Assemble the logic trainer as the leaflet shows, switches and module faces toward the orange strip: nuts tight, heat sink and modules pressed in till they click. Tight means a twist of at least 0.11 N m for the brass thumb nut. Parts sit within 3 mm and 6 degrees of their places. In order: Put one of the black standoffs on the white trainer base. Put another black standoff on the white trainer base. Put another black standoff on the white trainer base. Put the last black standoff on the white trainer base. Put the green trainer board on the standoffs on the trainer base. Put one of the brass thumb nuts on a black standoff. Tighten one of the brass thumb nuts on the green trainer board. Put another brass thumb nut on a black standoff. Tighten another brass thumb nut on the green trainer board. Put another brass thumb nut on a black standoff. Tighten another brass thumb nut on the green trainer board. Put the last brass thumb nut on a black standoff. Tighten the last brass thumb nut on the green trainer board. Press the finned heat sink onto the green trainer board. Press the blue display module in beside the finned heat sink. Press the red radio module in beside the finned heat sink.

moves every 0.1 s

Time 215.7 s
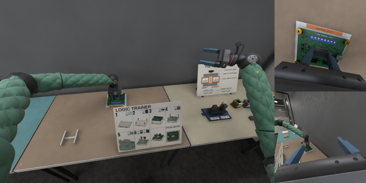C542 R597574411413507549546477585110e654641280 L452685427500600500400500492043e367581347

hold
L499506498
L499502498
L499499498
L499497498
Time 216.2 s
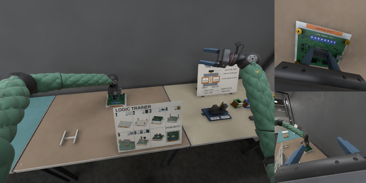C542 R597575411413507549546477586110e654641279 L452685427500600500400500492043e367580346

L499496498
L499495498
hold
hold
hold
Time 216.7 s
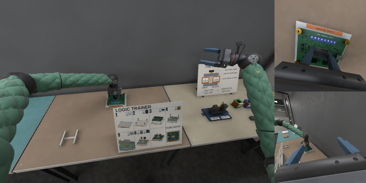C542 R597574410413507549546477585110e654641279 L452685426500600500400500492043e366580345

L500497500
hold
hold
hold
L499498499
L499500499500500500515
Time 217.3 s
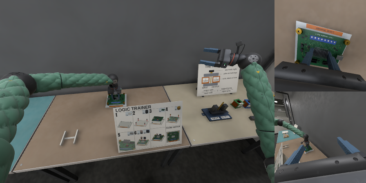C542 R597574410413507549546477585110e654641278 L452685426500600500400500492043e367580345

hold
hold
hold
hold
hold
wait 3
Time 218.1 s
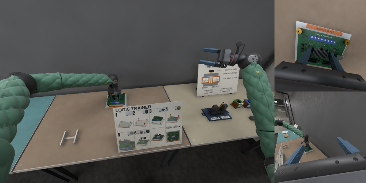C542 R597574411413507549546477585110e654641279 L452685426500600500400500492058e367580345

L499491498
L500483497
L509476492
L521475483500499500500
L535482473
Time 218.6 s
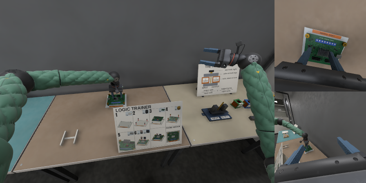C542 R597574411413507549546477585110e654641279 L458676422500600500400500491058e366577345

L542492467500499500500
L546498465500499500500
L546498465500498499500e523504513
L547498464
L547498464500499500500
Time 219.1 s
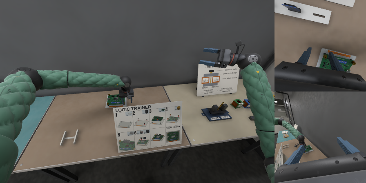C542 R597574411413507549546477585110e654641279 L482675404500600500401500489058e373577350

L547499463500499500500
L546498464
L546498463499499500500
L544499465499499500500
L536502472500499499500
